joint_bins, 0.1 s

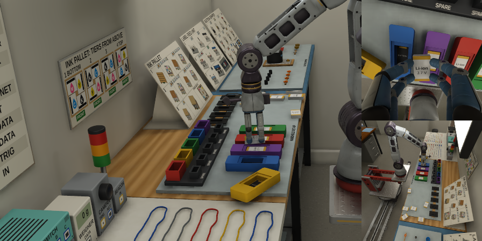R joints -11 -5 131 -1 54 91, 641 63 893, -1 -1 -100, 18 -98 1, 32, tips 18 -23 146, 18 24 146, -18 24 147, -18 -24 146. Torso joints 229. Base. Camera 406 1586 1506, 28 -90 -33, -96 -26 -11

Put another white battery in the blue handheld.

121 132 128 128 124 140 34 128 128 128 128 128 128 128 128 128 128 128 128 128 128 128 128
